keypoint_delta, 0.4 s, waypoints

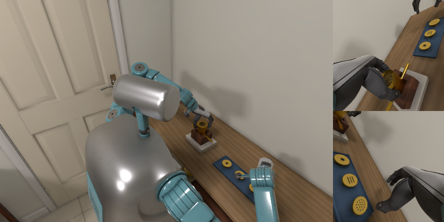R 402 739 524, 28 95 16, 50 -29 82, 65, tips 15 7 125, 21 87 126, 4 87 125. L 181 725 841, 0 100 0, -100 0 -10, 59, tips 15 -10 124, 21 -83 125, 4 -84 126. Base. Camera 1676, -2 59 81, 100 3 0

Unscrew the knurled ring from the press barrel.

R500500500497502496502499503t500500500i500500499m500500500 L500500500523500488477500512t500486499i500509500m500506499 B500500500
